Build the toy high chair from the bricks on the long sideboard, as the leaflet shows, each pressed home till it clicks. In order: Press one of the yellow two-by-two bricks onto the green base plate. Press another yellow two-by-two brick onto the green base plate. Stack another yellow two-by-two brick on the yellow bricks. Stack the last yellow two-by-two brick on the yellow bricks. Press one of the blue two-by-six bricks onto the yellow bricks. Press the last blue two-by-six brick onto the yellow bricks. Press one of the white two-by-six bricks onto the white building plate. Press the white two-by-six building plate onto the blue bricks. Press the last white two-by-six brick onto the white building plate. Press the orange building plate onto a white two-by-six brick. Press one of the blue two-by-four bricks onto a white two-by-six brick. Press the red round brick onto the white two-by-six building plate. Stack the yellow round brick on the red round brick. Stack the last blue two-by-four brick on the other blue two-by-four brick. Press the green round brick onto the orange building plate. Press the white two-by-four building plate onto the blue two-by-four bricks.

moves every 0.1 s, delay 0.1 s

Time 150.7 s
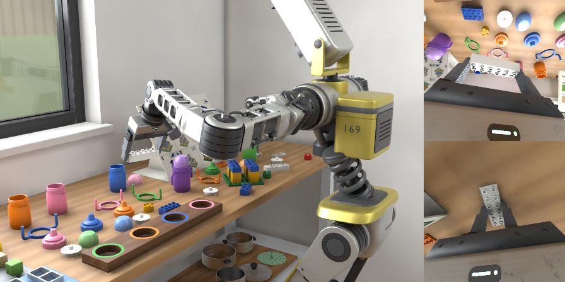C513 R544637765500600500577500563031e597568717 L451589578469587539422500438095e506557498

hold
R500487500
R500472500
R500458496500499500500
R499452490500497500500
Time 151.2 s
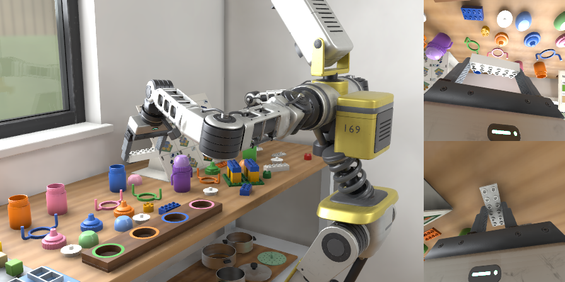C513 R544629764500600500577500563031e599566718 L451589578469587539422500438095e506557498

R497452480500493500500
R495459469500490499500
R493469459499487499500
R492479452499485500500
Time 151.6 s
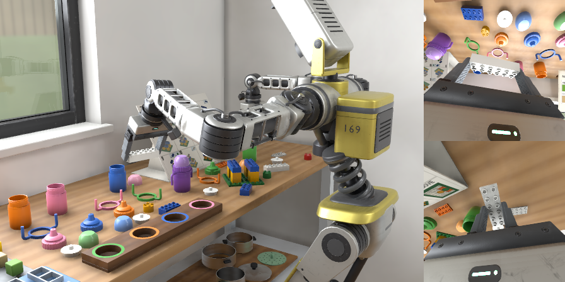C513 R543610754500600501570499572031e606557720 L451589578469587539422500438095e506557498

R491488448499484500500
R491495447499483500500
R490499446499483500500e500497500 Le500500499
R490501446499483500500
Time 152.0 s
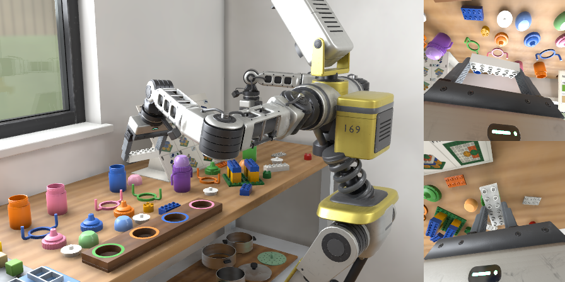C513 R539605732500600501550500587031e610556721 L451589578469587539422500437095e506557498

R490500446499483500500
R491501446499483500500
R491501446500483500500
R491500447500483500500
